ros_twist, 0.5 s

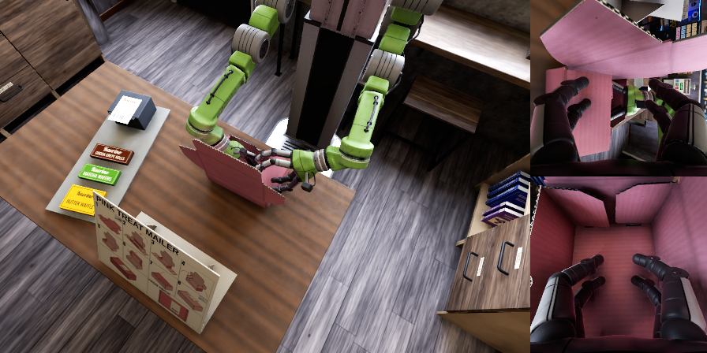R 539 -39 29, 1 64 -76, 100 -1 0, 39, tips 18 -28 147, 18 28 146, -18 27 146, -18 -29 146. L 568 37 163, 42 -77 -48, 1 -53 85, 84, tips 18 50 147, 18 -50 147, -18 -51 146, -18 50 147. Base. Camera 912 187 880, -42 -19 -89, -47 88 3

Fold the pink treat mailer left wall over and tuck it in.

right_twist: {linear: {x: -0.001, y: -0.001, z: 0.000}, angular: {x: 0.00, y: 0.00, z: 0.00}}
right_gripper: {position: 0.040}
right_thumb: {thumb_x: 0.000, thumb_y: 0.000, thumb_z: 0.000}
right_index: {index_x: 0.000, index_y: 0.000, index_z: 0.000}
right_middle: {middle_x: 0.000, middle_y: 0.003, middle_z: 0.000}
right_ring: {ring_x: 0.000, ring_y: 0.003, ring_z: 0.001}
left_twist: {linear: {x: -0.001, y: 0.009, z: -0.033}, angular: {x: -0.22, y: -0.05, z: 0.10}}
left_gripper: {position: 0.071}
left_thumb: {thumb_x: 0.000, thumb_y: -0.005, thumb_z: 0.000}
left_index: {index_x: 0.000, index_y: 0.014, index_z: 0.000}
left_middle: {middle_x: 0.000, middle_y: 0.016, middle_z: -0.001}
left_ring: {ring_x: 0.000, ring_y: -0.013, ring_z: 0.000}
cmd_vel: {linear: {x: 0.000, y: 0.000}, angular: {z: 0.000}}
